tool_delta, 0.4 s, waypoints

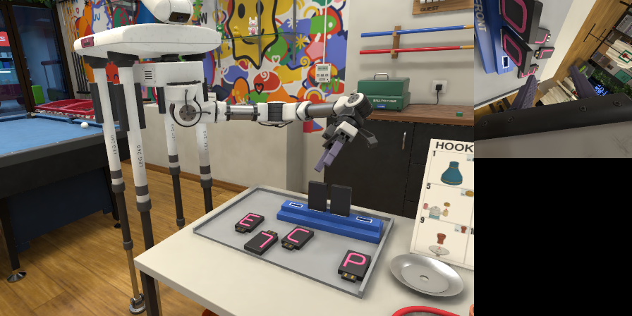R 232 282 803, -59 63 -51, 12 -55 -83, 59. Base. Camera 477, -1 30 95, 100 4 0

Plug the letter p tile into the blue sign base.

R511530515510501535500 B500500500
